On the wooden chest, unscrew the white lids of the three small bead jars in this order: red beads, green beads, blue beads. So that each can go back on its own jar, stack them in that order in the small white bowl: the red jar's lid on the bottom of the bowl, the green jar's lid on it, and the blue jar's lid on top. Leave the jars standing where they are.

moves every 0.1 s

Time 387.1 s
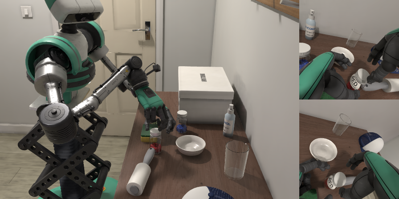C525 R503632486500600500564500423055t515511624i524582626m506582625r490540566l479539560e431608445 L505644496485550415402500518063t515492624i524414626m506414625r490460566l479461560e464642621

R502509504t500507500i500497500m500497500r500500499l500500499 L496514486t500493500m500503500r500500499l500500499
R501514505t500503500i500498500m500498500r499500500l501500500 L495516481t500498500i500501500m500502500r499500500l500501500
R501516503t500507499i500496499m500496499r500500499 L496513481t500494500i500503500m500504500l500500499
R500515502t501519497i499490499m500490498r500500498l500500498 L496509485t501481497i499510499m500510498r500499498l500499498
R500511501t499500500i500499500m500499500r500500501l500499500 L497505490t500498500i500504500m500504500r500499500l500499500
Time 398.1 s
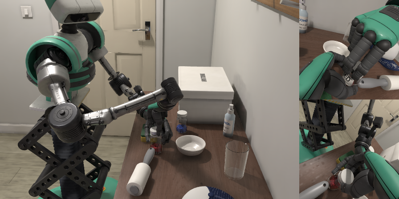C525 R503639488501600502461499592033t515523624i523571626m506570625r490543556l478541551e438609448 L503651488485550415402500517041t515481624i524426625m507424625r490457556l478458551e461644613

Rt501512497m501495498
Ri500495499
R499500500499500500500t501513497
R500500500t501516496i499493498m500494498
Rt502518496i499492498m500493498
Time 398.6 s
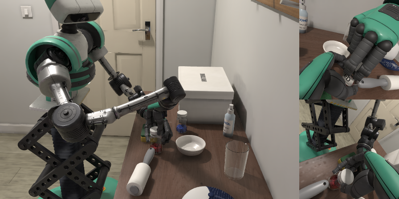C525 R503639487500600500458500591033t514523624i524571625m506570625r490543556l478541551e439610449 L503651488485550415402500518041t515481624i524426625m507424625r490457556l478458551e461644613

hold
Rt503519495m500492497
hold
hold
hold
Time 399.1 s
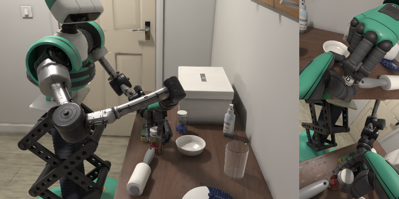C525 R503639487500600500458500591032t515523624i524571625m506570625r490543556l478541551e439610449 L503651488485550415402500518041t515481624i524426625m507424625r490457556l478458551e461644613

Lt502480496i499508499m499508498
Lt500493499i500503499m500503499
Lt500501500i500499500m500499500
Lt500501500i500499500m500499500
Rt502519495i498491498 Lt500501500i500498500m500498500
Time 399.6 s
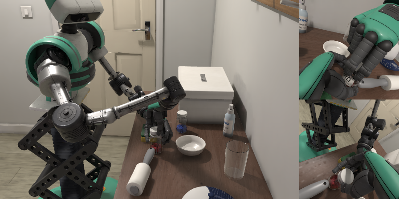C525 R503639487500600500458500591032t515523624i524571625m506570625r490543556l478541551e439610449 L503651488485550415402500517045t515484625i524425625m507423625r490457556l478458551e461644613

Lt500501500i500497500m500498500
Lt500506499i500494500m500495500r500501501l500501501
Lt500508499i500494500m500494500r500501502
Lt500505500m500496500r500502506l501502505
Lt500501500i500498500r500501504l501501503
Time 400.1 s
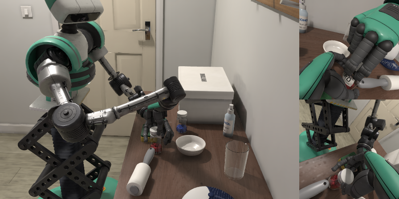C525 R503639487500600500458500591032t515523624i524571625m506570625r490543556l478541551e439610449 L503651488485550415402500517059t515491624i524418625m507417625r490458559l478459553e461644613

Lr500501507l501501506
hold
R500499500 Li500499500r500501503l501501504
R500492500500503500500 Lr500500501
R500484500500508500500 Lr500500501l500500501
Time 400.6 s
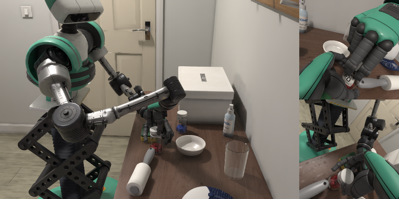C525 R503638487500600500459500591032t515523624i524571625m506570625r490543556l478541551e439609449 L503651488485550415402500518059t515490624i524417625m507417625r490460565l479461559e461644613

R502481500500514500500
R506484500500518500500 L500499502
R511491499500520500500 L501494510e505498510
R516496499500521500500e496495496 L502488519t500502500i500498500m500497500
R518500499500521500500 L497482531t500503500i500497500
